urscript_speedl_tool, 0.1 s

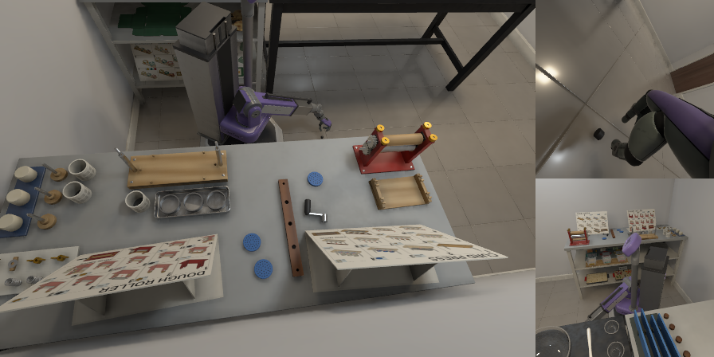R 565 1610 1220, -1 96 -27, 100 0 -2, 17, tips 15 22 122, 16 72 123, 6 36 86, -9 32 78, -18 32 70. Base. Camera 1705, 6 90 43, 100 -7 0

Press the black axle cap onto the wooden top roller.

speedl(in_tool([0.010, -0.007, 0.003, 0.00, 0.00, 0.00]), a=5)
rq_move(201)
set_thumb([0.000, 0.000, 0.000])
set_index([0.000, 0.000, 0.000])
set_middle([0.000, 0.000, 0.000])
set_ring([0.000, 0.000, 0.000])
set_little([0.000, 0.000, 0.000])
set_base([0.000, 0.000, 0.00])
